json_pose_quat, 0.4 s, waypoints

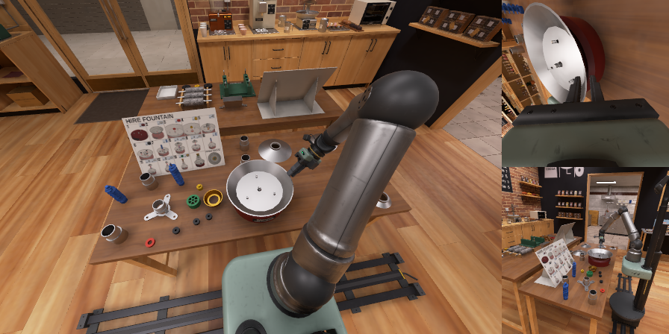R 417 -109 127, -12 63 -77, 14 -76 -64, 17. Base. Camera 8 138 709, 63 -10 -77, -16 -99 0
{"arm": {"position": [0.417, -0.109, 0.127], "rotation": [0.339, -0.936, -0.087, 0.031], "gripper": 0.017}, "base": [0.000, 0.000, 0.000]}

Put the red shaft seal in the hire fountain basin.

{"arm": {"position": [0.406, -0.069, 0.152], "rotation": [0.312, -0.944, -0.106, 0.023]}}
